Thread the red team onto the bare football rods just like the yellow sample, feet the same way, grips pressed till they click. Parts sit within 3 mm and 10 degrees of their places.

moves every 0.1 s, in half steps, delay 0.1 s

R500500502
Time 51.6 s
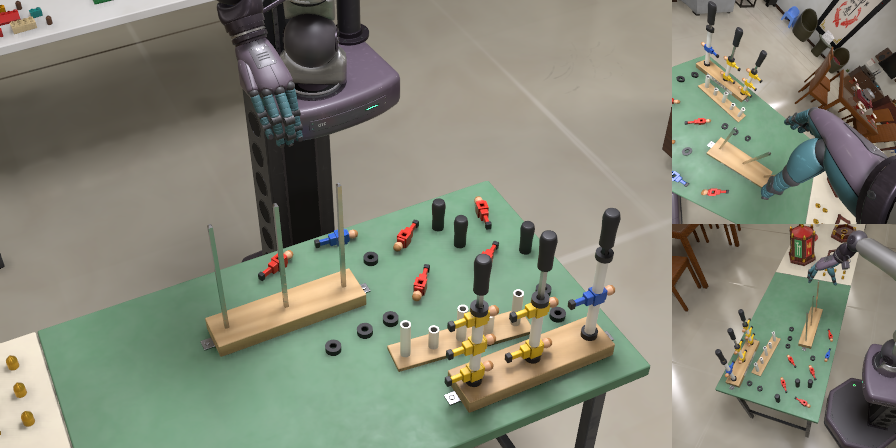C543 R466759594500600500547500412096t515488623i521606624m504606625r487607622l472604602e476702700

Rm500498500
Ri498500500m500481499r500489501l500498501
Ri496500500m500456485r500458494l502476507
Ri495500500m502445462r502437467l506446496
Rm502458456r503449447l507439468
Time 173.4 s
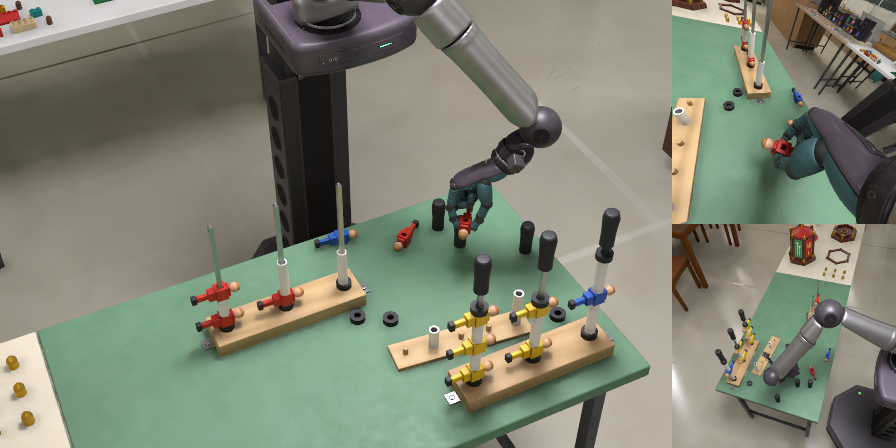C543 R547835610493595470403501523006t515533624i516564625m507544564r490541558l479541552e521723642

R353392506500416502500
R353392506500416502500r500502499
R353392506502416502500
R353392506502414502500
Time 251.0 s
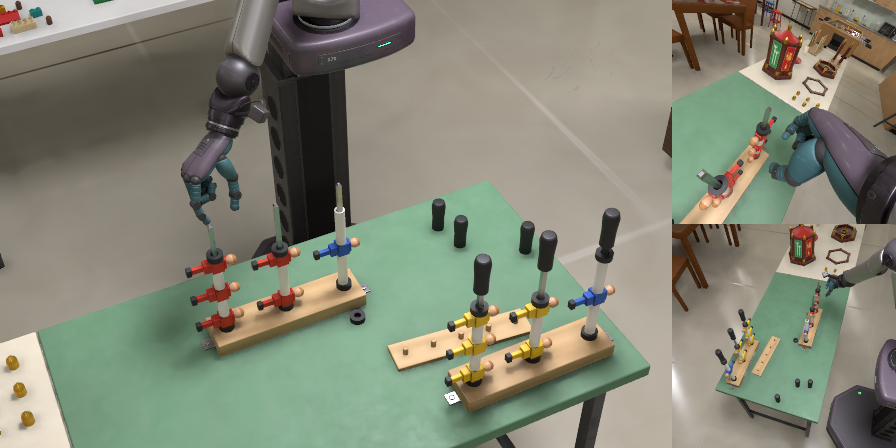C543 R439803586519595475420500439027t515518624i515575625m507543574r490540566l479539559e474685666

R644554581498480498500
R643554583498480498500
R643554583498480498500
R643556583498480498500
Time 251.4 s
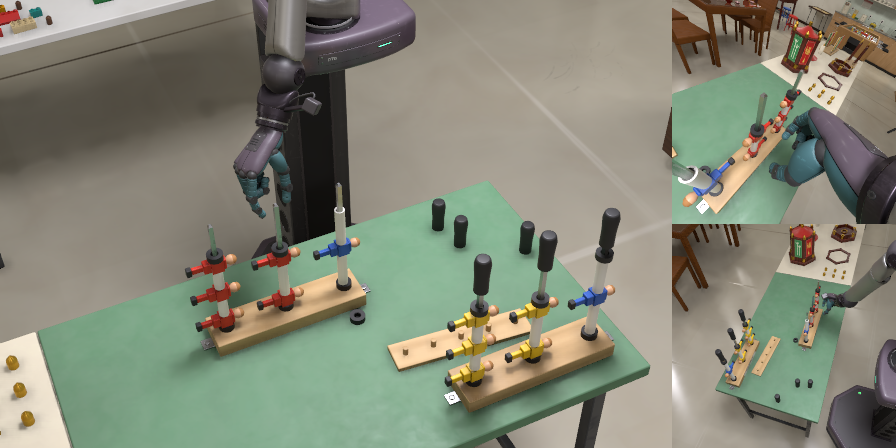C543 R462812599523594476427500431027t515518624i515575625m507543574r490540566l479539559e476684668

R644556581498480498500
R644556581498480498500
R644554581498480498500
R643554583498480498500
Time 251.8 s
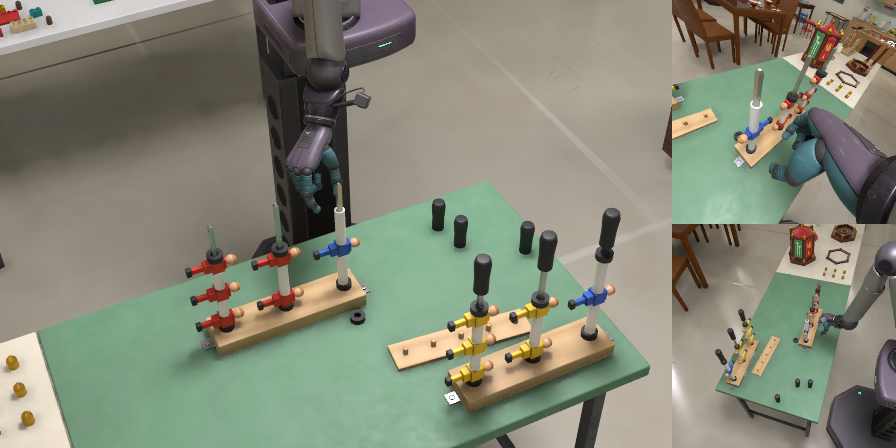C543 R485821612526594478435500424027t515518624i515575625m507543574r490540566l479539559e483687662

R642556583498480498500
R642556583498482498500
R640556582498482498500
R640554580499482496500
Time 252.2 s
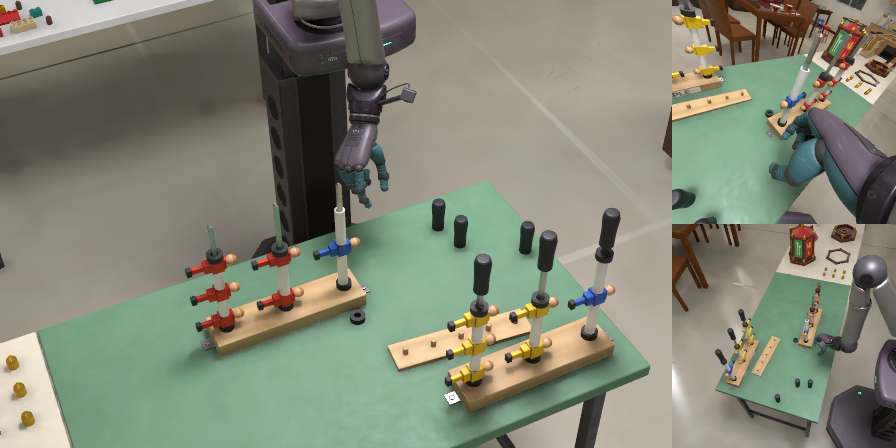C543 R509830625529593480444500417027t515518624i515575625m507543574r490540566l479539559e497696653

R631550575499482496500
R614544565500484498500
R590536555500486498500
R564526540
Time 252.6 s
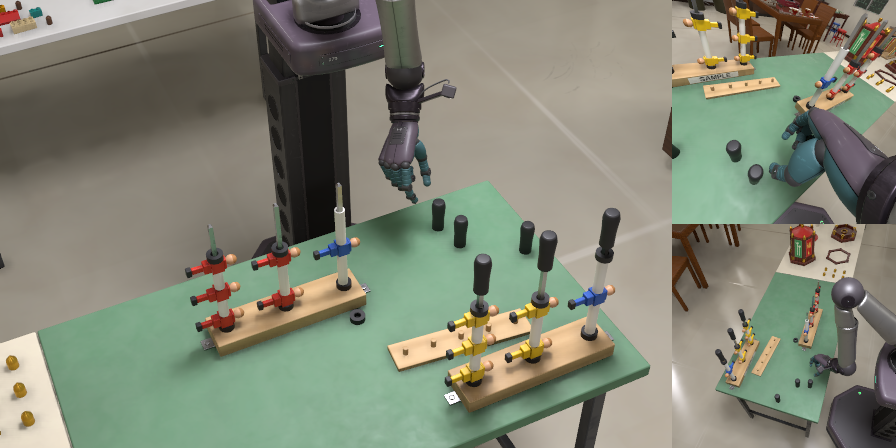C543 R531838637532593482452500412027t515518624i515575625m507543574r490540566l479539559e515708649

R542516526500494498500
hold
R507502507
hold
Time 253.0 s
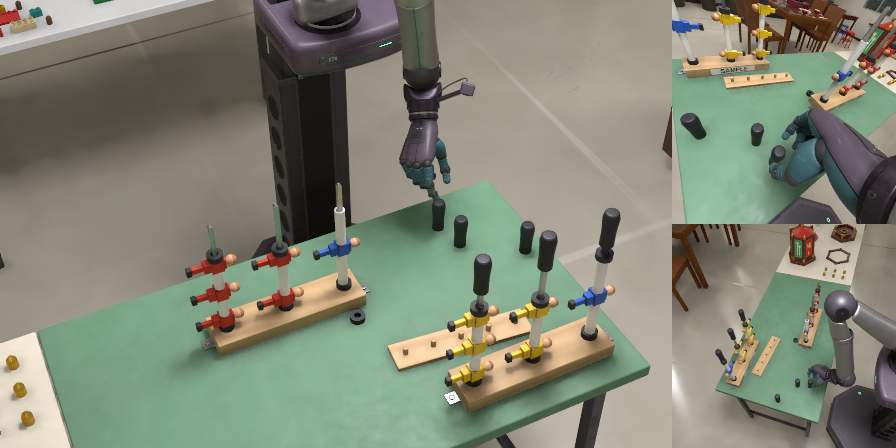C543 R540842642534593484456500410027t515518624i515575625m507543574r490540566l479539559e522713649

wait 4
R496500499
R496500497
hold
hold
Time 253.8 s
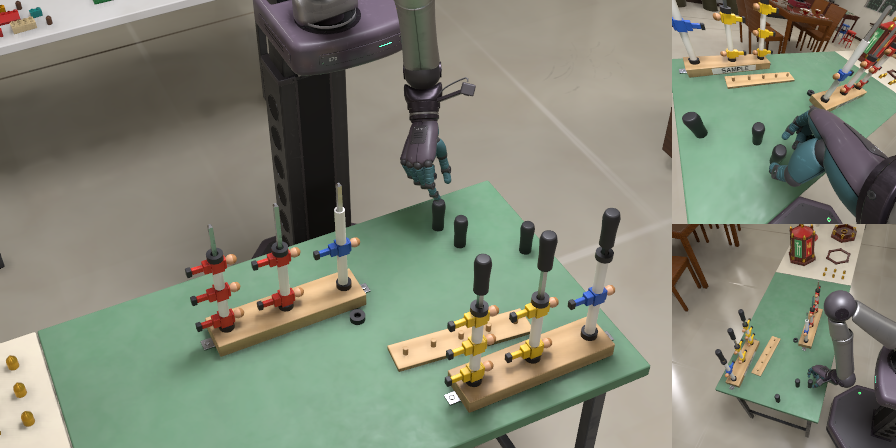C543 R540842642534593484456500410027t515518624i515575625m507543574r490540566l479539559e522713649

hold
R493502495
R490508490
R488518488
R490530490
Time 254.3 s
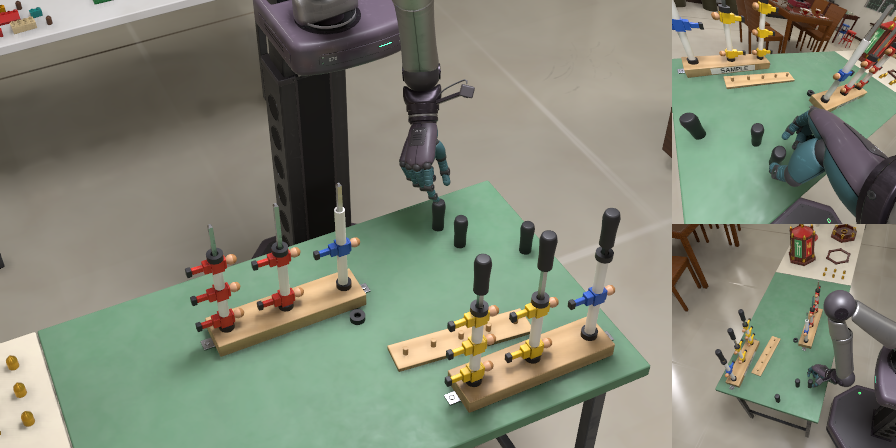C543 R539843641534593484456500410027t515518624i515575625m507543574r490540566l479539559e522713648

R491544494
R494552499t500505500i500496500
R498546500
R498530502
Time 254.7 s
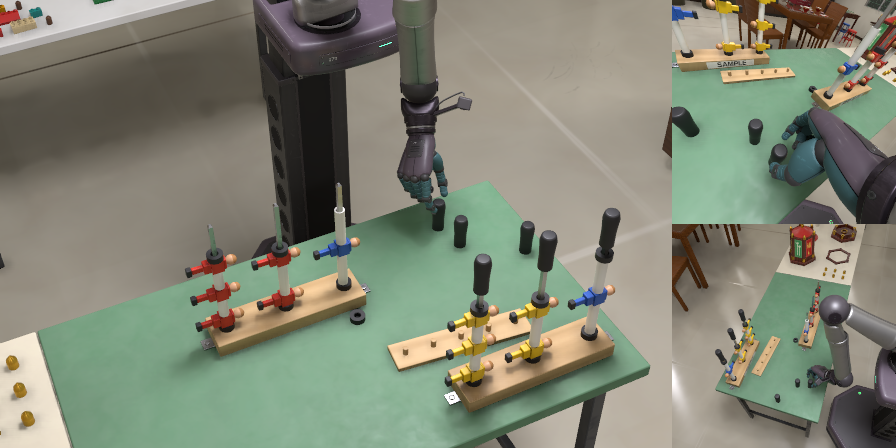C543 R538850640534593484456500410024t515520624i515574625m507543574r490540566l479539559e523720645

R498516502t500504500i500496500
Rt500504500
Ri500496500
Rt500504500i500496500
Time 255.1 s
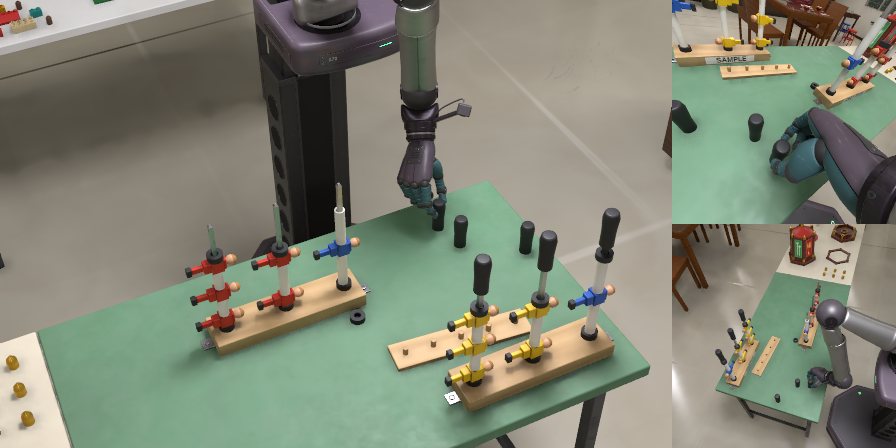C543 R538853640534593484456500410017t515525624i515569625m507543574r490540566l479539559e525724644

R498498500t500504500
Rt500504500i500496500
Rt500503499i501497499
Rt500509498i501491498m500500498r500500498l500500498
Rt501515495i502485495m500500497r500500497
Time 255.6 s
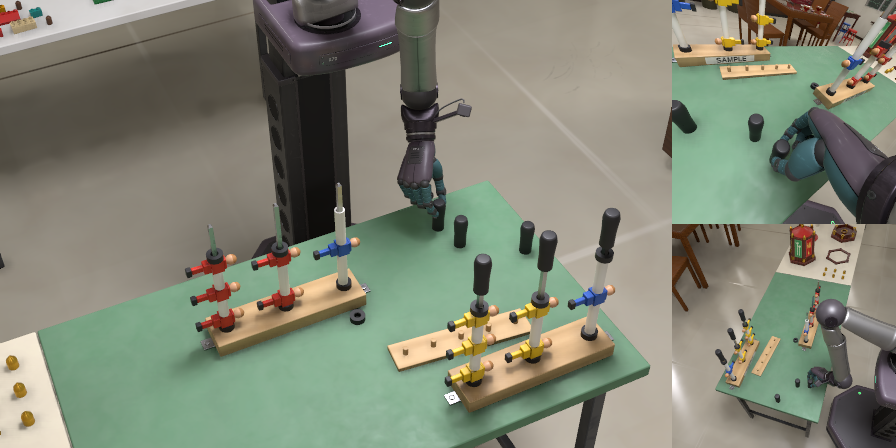C543 R538852640534593484456500410013t515527624i515567625m507543574r490540566l479539559e525724644

Rt501516495i502484495m500500497r500500497l501500497
R494482499t501517495m500500497r500500497
R491450496m500500497r500500497l501501498
R471416482m500500497r500500497l500500498
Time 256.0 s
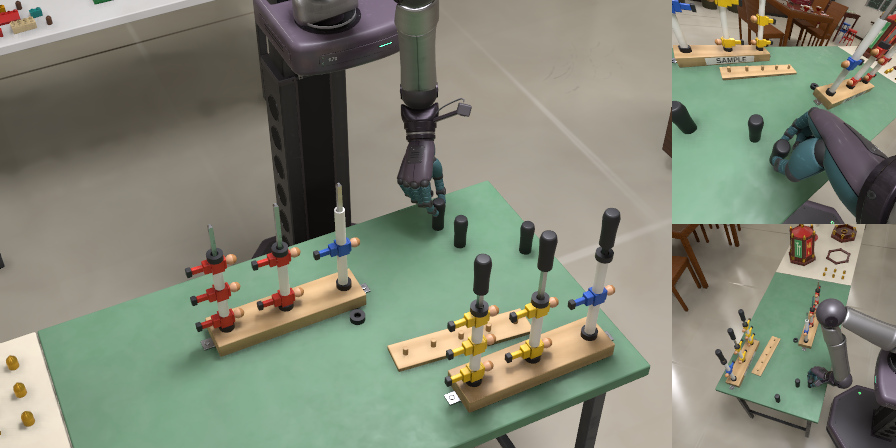C543 R538851639534593484456500410011t515528624i515566625m507543570r490540562l479539556e524724644

R444390463m500500497r500500497l500500498
R416378446
R402374437m500500497r500501497l500501498
R396372434
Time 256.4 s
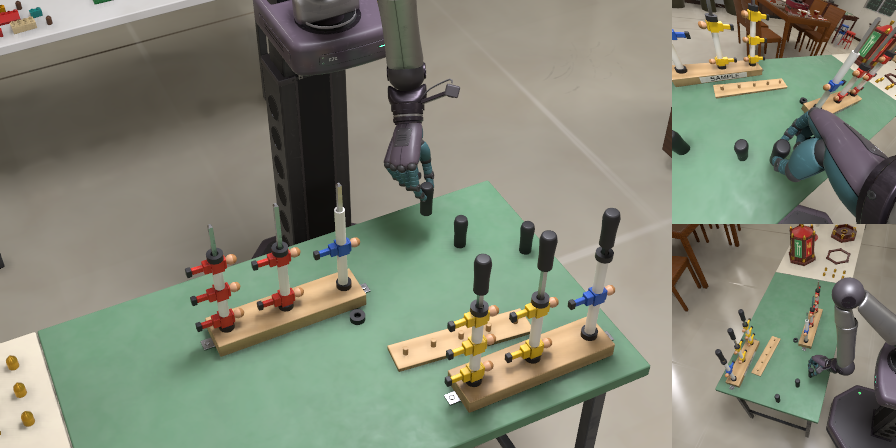C543 R529835633534593484456500410011t515528624i515566625m507543567r490540559l479540554e513706649

R394372434
R394372432m500501498r499501499l500501498
R394374432
R392374432
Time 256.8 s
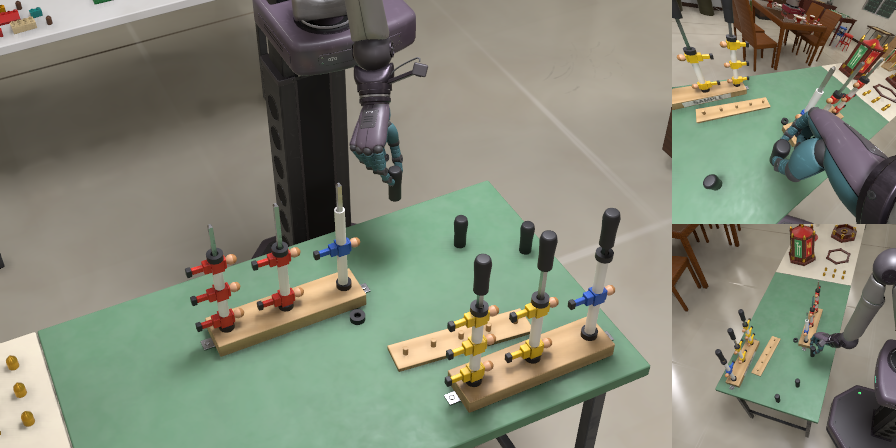C543 R513814622534593484456501410012t515528624i515566625m507544564r490541557l478541552e493684667

R392372432m500501499r500501499
R398380437
R405392440
R412404445
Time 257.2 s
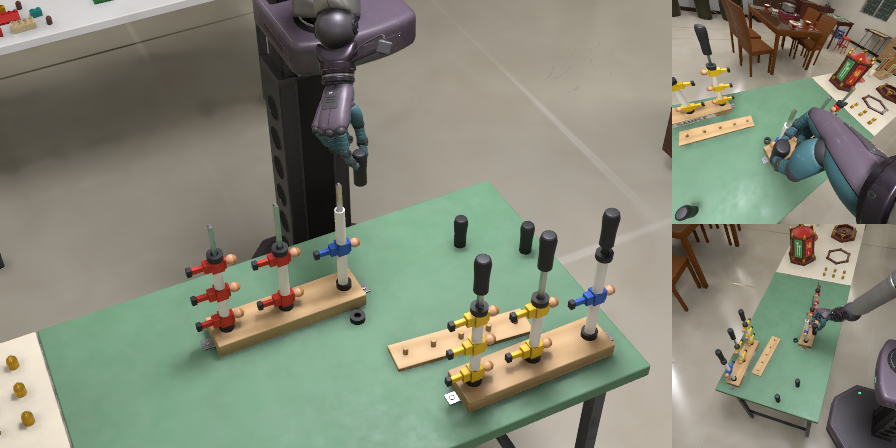C543 R497795611534593484456500410012t515528624i515566625m507545563r490542556l478541551e483674689

R414418446
R414432446
R412442445
R402450437
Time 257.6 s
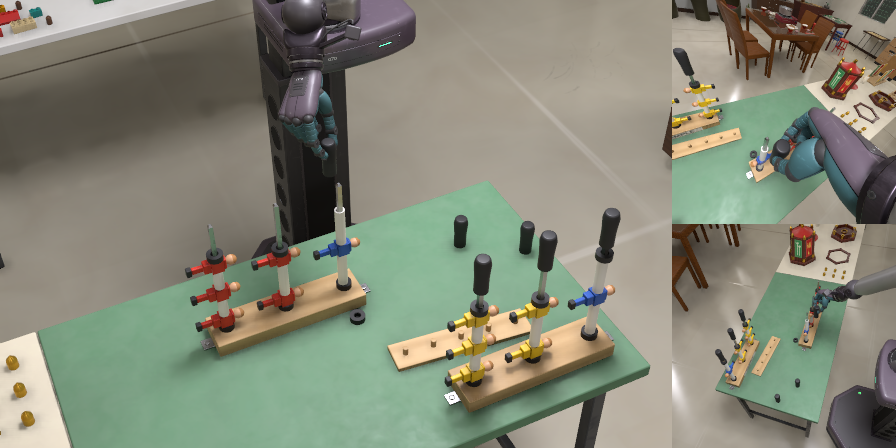C543 R483782602534593484456500410012t515528624i515566625m507545563r490542556l478541551e476672698

R385458426498500500500
R380470421e426524462
R385482426e431528457
R409492441e444526461
